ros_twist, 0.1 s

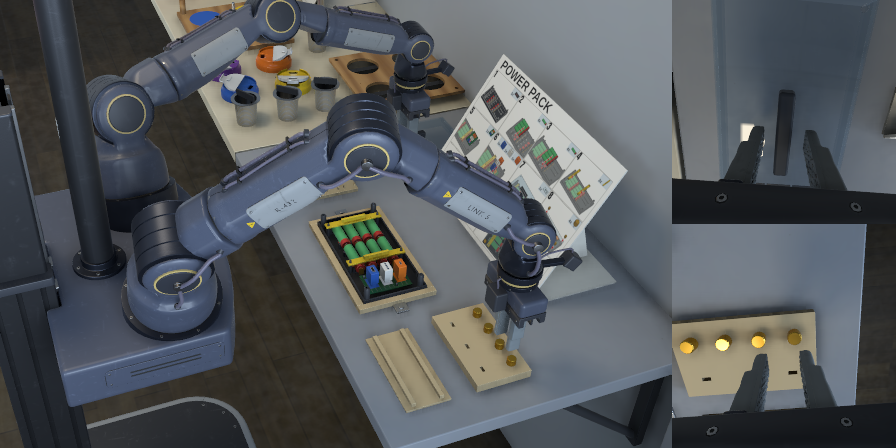R 557 -365 74, -1 0 -100, -1 -100 0, 28. L 676 271 40, 0 0 -100, -2 -100 0, 36. Base. Camera -120 -1261 1169, 30 72 -63, 93 -37 2

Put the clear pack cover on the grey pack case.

right_twist: {linear: {x: 0.011, y: -0.013, z: -0.005}, angular: {x: 0.00, y: 0.00, z: 0.00}}
right_gripper: {position: 0.028}
left_twist: {linear: {x: 0.000, y: 0.000, z: 0.000}, angular: {x: 0.00, y: 0.00, z: 0.00}}
left_gripper: {position: 0.036}
cmd_vel: {linear: {x: 0.000, y: 0.000}, angular: {z: 0.00}}
